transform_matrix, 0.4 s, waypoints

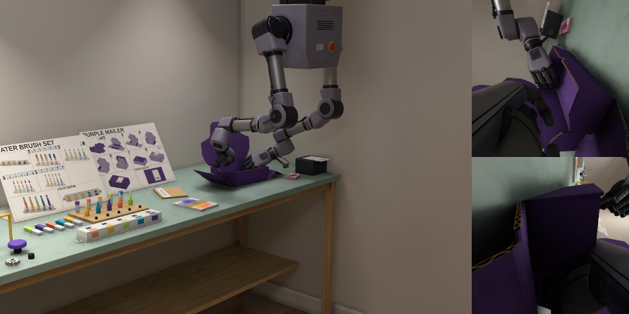R 381 -88 21, 79 3 -62, -1 100 3, 0, tips 16 47 120, 21 59 125, 5 57 124, -11 55 121, -30 55 109. L 334 169 99, 60 -9 -79, 1 99 -11, 12, tips 16 -28 109, 23 -65 110, 5 -44 74, -11 -40 66, -27 -38 59. Base. Camera -1495 2268 693, 63 -76 -19, -77 -64 0
right matrix: -0.617 -0.013 0.787 0.381 0.015 0.999 0.029 -0.088 -0.787 0.030 -0.617 0.021; gripper: 0.000; thumb: 0.016 0.047 0.120; index: 0.021 0.059 0.125; middle: 0.005 0.057 0.124; ring: -0.011 0.055 0.121; little: -0.030 0.055 0.109
left matrix: -0.798 0.008 0.603 0.334 -0.058 0.994 -0.089 0.169 -0.600 -0.106 -0.793 0.099; gripper: 0.012; thumb: 0.016 -0.028 0.109; index: 0.023 -0.065 0.110; middle: 0.005 -0.044 0.074; ring: -0.011 -0.040 0.066; little: -0.027 -0.038 0.059
base: 0.000 0.000 0.000

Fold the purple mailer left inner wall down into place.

right matrix: -0.582 -0.016 0.813 0.374 0.016 0.999 0.031 -0.086 -0.813 0.031 -0.581 0.015; thumb: 0.021 0.077 0.100; index: 0.019 0.036 0.114; middle: 0.005 0.046 0.119; ring: -0.012 0.051 0.119; little: -0.030 0.054 0.108
left matrix: -0.939 -0.060 0.338 0.318 -0.096 0.991 -0.092 0.206 -0.329 -0.119 -0.937 0.125; gripper: 0.036; thumb: 0.015 -0.010 0.115; index: 0.024 -0.081 0.116
